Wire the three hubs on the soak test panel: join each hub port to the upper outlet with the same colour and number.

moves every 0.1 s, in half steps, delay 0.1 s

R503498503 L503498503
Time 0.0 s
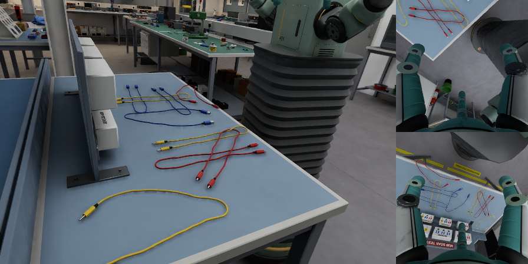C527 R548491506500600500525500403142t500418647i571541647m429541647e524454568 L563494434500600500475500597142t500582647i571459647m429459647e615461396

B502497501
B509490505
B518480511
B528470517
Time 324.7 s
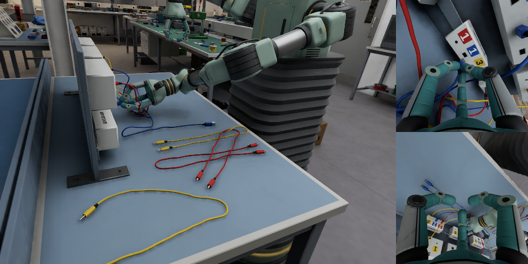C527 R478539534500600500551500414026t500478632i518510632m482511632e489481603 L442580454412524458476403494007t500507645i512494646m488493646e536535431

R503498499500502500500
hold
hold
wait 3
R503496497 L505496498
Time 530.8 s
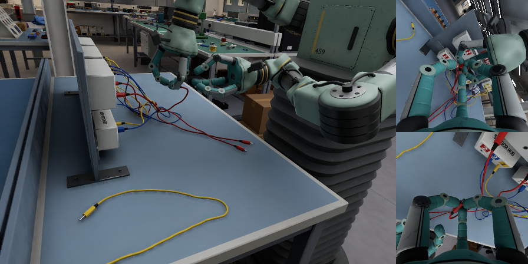C527 R485550407481598494457498590008t500486631i508506631m490507631e511479479 L504543405405509471491400498027t500521647i518489647m481489647e571539354

L465524531499496508500
L462532518497496507500
L462526501498496506500
L466516492
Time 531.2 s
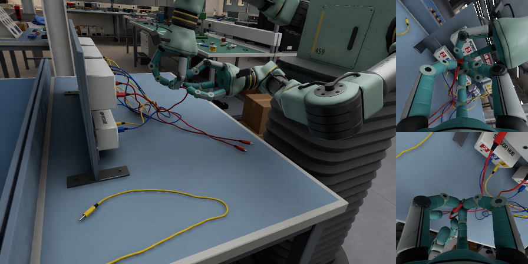C527 R485550407481598493457498590008t500486631i508506631m490507631e511479479 L497548410405504468496400499027t500521647i518489647m481489647e568540360

L473502491e487470499
L479498493e488470497
L485496496
L491496496
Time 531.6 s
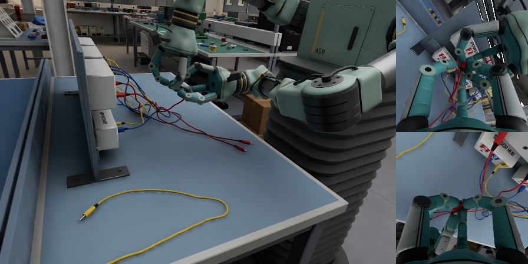C527 R485550407481598494457498590008t500486631i508506631m490507631e511479479 L492549408405503467497400499027t500521647i518489647m481489647e566537361

L496496498
hold
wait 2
Lt500494500i496503500m505503500
hold
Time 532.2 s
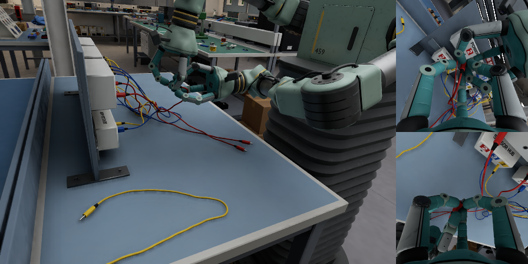C527 R485550407481598493457498590008t500486631i508506631m490507631e511479479 L491549408406503467497400499027t500521647i518489647m481489647e566536361

Lt500494500i495503500m505503500
Lt500494500i495503500m505503500
Lt500494500i495503500m501501500
Li495503499m500500499
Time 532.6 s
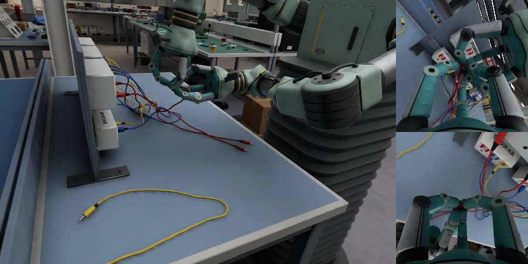C527 R485550407481598493457498590008t500486631i508506631m491507631e511479479 L491549408405503468497400499015t500514647i513493647m486492648e566536361

Lt500500499i495503500
Lt500495497i495502497m507505497
Lt500489494i489506493m514509493
Lt500487494i488507492m515510493
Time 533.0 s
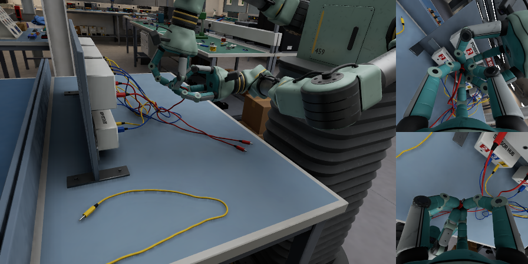C527 R485550407481598494457498590008t500486631i509506631m490507632e511479479 L491549408405503467497400499011t500513647i510494647m486491647e566536361

Lm510508494
Li489508493m508508495
Rm500494498
Rt500508494i499494498
Rm500493497
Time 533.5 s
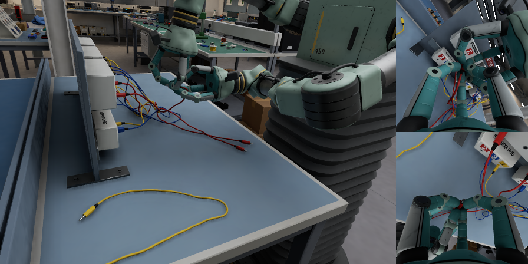C527 R485550407481598494457498590008t500486631i509506631m491507632e511479479 L491549408405503468497400499006t500511647i509494646m491493646e566536361

hold
Rt500508495i498494498
hold
Li489509492m507509495
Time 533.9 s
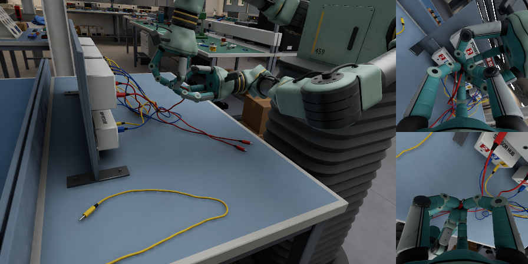C527 R485550407481598494457498590007t500486631i508506631m491507631e511479479 L491549408405503468497400499006t500511647i509494646m491493646e566536361

Ri498493497m501492497
Rt500504497i499497498m501497498
Rt500500499i499500500m499500500
Rt500498500i501501500m498501500
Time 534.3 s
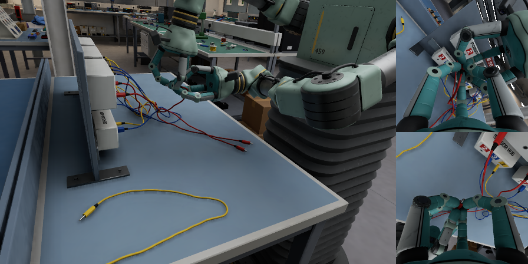C527 R485550407481598494457498590007t500486631i508506631m491507631e511479479 L491549408405503468497400499006t500511647i509495646m491493646e566536361

Rt500497500i503501500m497501500
Rt500496500i504502500m496501500
Rt500495500i507504501m492503501
Rt500497501i507503501m491503502 Li489506493m511507493
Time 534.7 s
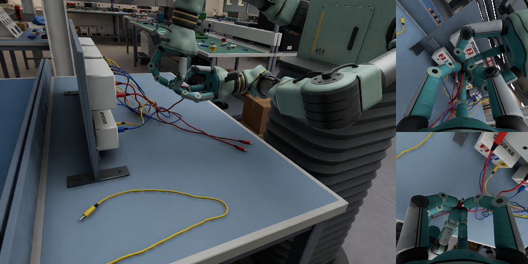C527 R485550407481598493457498590013t500483631i510507631m490508631e511479479 L491549408405503468497400499006t500511647i509495646m490494646e566536361

Rt500498501m490503503
Ri503501501m491502503 Lt500487493i487508492m512508492
Rm492501502 Lt500489494i489507493m510508494
Rm493500502
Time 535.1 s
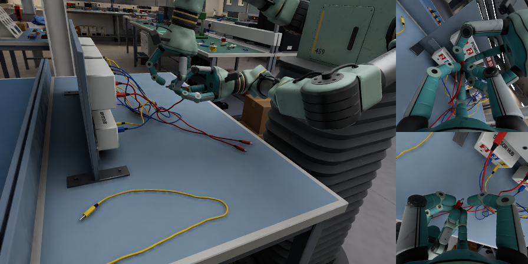C527 R485550407481598494457498590025t500479632i517510632m483512632e511479479 L491549408405503468497400499005t500511647i509494646m492493645e566536361

Rm494499502 Li488508493
R502498501 Lt500487493i486509491m512510492
R498494499 Lt500486493i484510490m513511491
R494486499m496498503 Lt500486492i483510489m514511490
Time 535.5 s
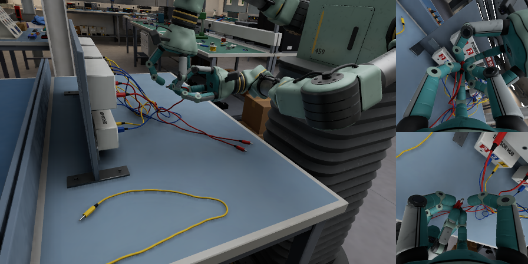C527 R485550407481598494457498590027t500479633i517510633m480512632e511479479 L491549408405503468497400499005t500510646i509494646m492492645e566536361

R488476502m497498503 Lt500488494i486509491m512510492
R485460515m499498502 Lt500490495i489508493m509508494
R485444539m503499499
R488438564m505500498 Li489507493
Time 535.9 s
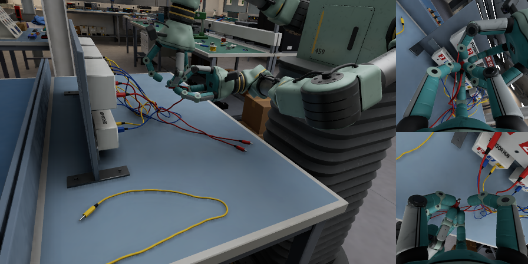C527 R483547407481598494457498590028t500479633i517510633m477510635e511477479 L491549408405503467497400499005t500510647i509494646m492493645e566536361

R490444583
R495458578
R498472560
R500484535
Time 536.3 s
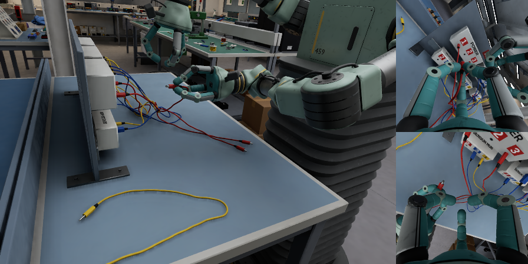C527 R480537419481598493457498590025t500479633i517510633m481510633e511471491 L491549408405503468497400499005t500511647i509494646m491493645e566536361

R503492514
hold
hold
hold
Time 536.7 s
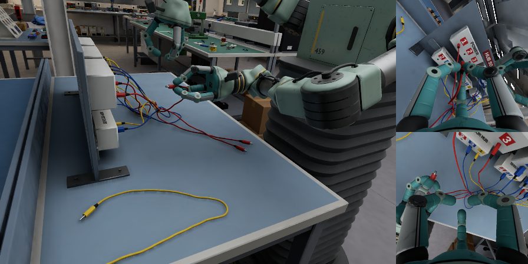C527 R480535424481598493457498590025t500479633i517510633m481510633e511470495 L491549408405503467497400499005t500511647i509494646m491493645e566536361

hold
hold
B500494500
B499483500
B498469500
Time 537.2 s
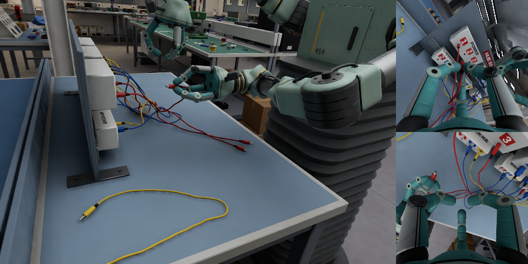C527 R480535424481598494457498590025t500479633i517510633m481510633e511470496 L491549408405503468497400499005t500511647i509494646m491493645e565536361

B498458501
B498448500
B497441500
B496437500
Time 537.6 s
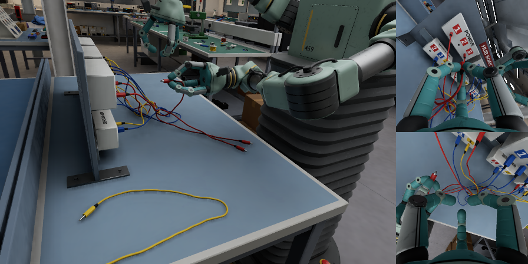C527 R474535438481598494457498590025t500479633i517510633m482510633e505470510 L485549422405503468497400499005t500511647i509494646m491493645e559536376

B497437501
B497440501
B498446500
B498454500
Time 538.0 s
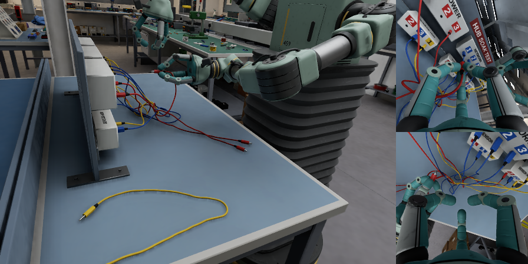C527 R465535462481598493457498590025t500479633i517510633m481510633e496470533 L475549446406503467497400499005t500511647i509494646m491493645e550536399

B498464500
B498476500
B499488500
Lm511507494
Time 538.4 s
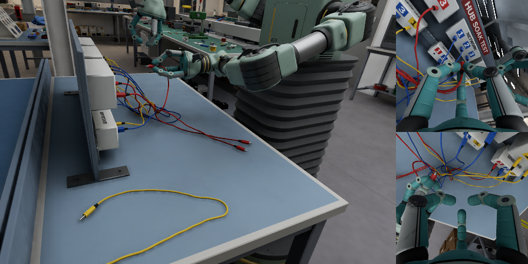C527 R458536477481598493457498590025t500479633i517510633m482510633e490470546 L469549461406503467497400499005t500511647i509494646m491493645e545536412

hold
hold
hold
hold
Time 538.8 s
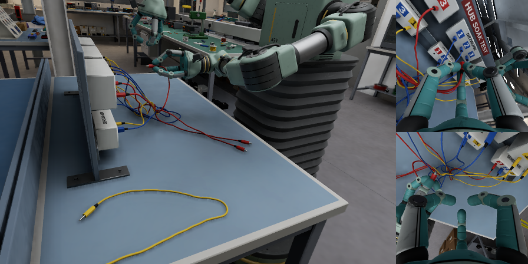C527 R459535475481598494457497590025t500479633i517510633m482510633e490470547 L470549459406503467497400499005t500511647i509494646m492493645e544536413

hold
hold
hold
hold
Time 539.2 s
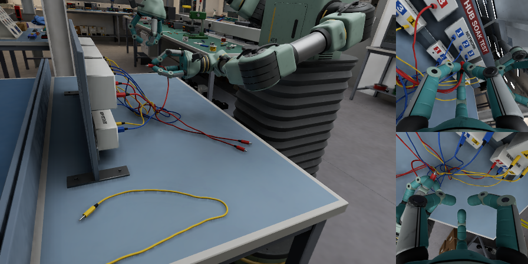C527 R458535477481598493457498590025t500479633i517510633m482510633e490470548 L469549461406503467497400499005t500511647i509494646m492493645e544536414

R507498505498514499500
R510498517495530496500 L504500500
R518500534490556493500 L508512497500498500500
R525500543489576491500 L512530492501494498500
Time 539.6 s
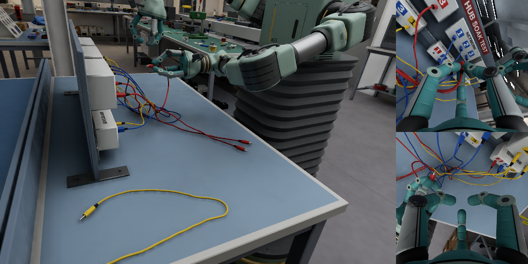C527 R459535477482598494463499593025t500479633i517510633m482510633e490470549 L469549460406503467497400499005t500511647i509494646m492493645e544536414

R528502551487592490500 L510562482502488496500
R528500551488598488500 L501590472502486494500
R529500554488600488500 L475606463e504526515
R529502554488602488500 L448604460e491504520
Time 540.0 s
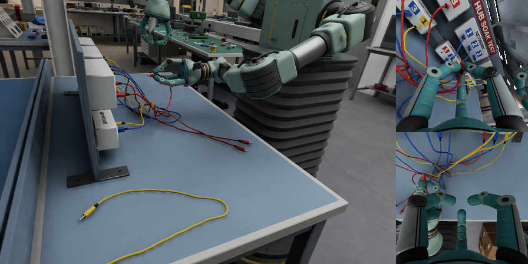C527 R463536486484599495513507599025t500479633i517510633m482510633e489471557 L470559458408505462495400498005t500511647i509494646m492493645e547542415

R529502554489602491500 L426586459500498500500e480486526
R527502553489602491500 L420570459t500489494i488508493m511508493e478486532
R530500552491602490500 L424548463t500487493i486509491m513509491e477484534
R530500552491602490500 L434532467t500486493i484510490m514510491e480484531
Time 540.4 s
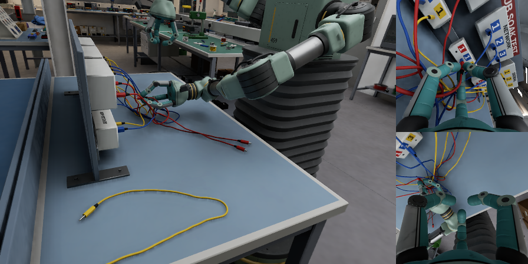C527 R468537495488599496568511572025t500479633i517510633m482510633e490473567 L459576451409506460495400498005t500511647i509494646m492493645e545543419

R530502552493602491500 L446518474t500487493i486509491m512509492
R530502552493602491500 L457512477t500489494i489507493m509508494
R529502554495602491500 L472506484
R529502554495602491500 L483502488
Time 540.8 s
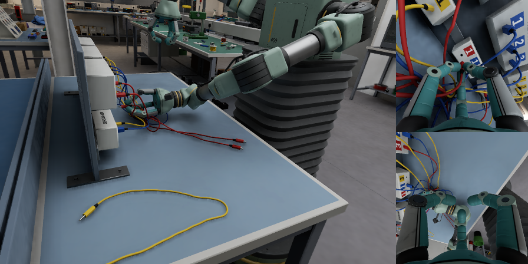C527 R472537505492600497598509518025t500479633i517510633m482510633e491476576 L448581446409506460494400498005t500511647i509494646m492493645e542541424

R530502552497602492500 L493500495
R530502552497602492500
R528502551499600491500
R527500549499596491500
